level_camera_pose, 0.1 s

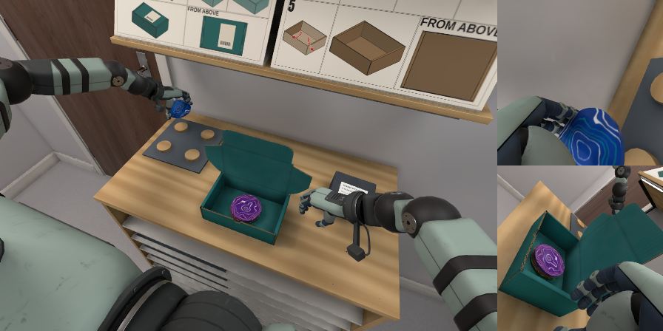R 162 517 295, -13 99 11, -70 -17 69, 31, tips 12 17 104, 17 61 105, 3 61 105, -10 62 102. L -242 550 753, 5 99 16, -66 15 -73, 81, tips 13 10 103, 18 -90 104, 3 -89 105, -10 -86 102. Base. Camera 645, 2 75 66, 100 -2 0
R541629324487599511430483569031t500500500i500500500m500500500r500500500 L439638438505599516434515427081t500500500i500500500m500500500r500500500 B500500500

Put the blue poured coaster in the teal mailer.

R540629324487599512430483569032i499500500r500499500 L440637433506599515429515431073t500498501i500504502
